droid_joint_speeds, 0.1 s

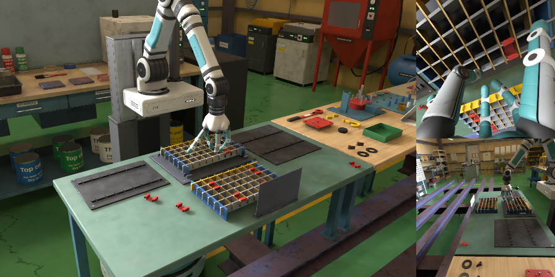R joints -4 20 123 2 38 -6, 484 41 87, -2 2 -100, 99 15 -2, 23, tips 0 -20 147, 106 -35 135, 11 15 147, -12 15 147, -107 -35 134. Torso joints 721. Base. Camera 1483 -751 703, -73 55 -41, 59 81 3

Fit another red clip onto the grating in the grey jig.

[0.42, 0.22, -0.38, -0.09, 0.18, -0.62, 0.85, 0.000, 0.000, 0.000, 0.027, -0.005, -0.022, 0.000, 0.000, 0.000, 0.000, 0.000, 0.000, 0.000, 0.000, 0.000, 0.000, 0.000, 0.000, 0.00]
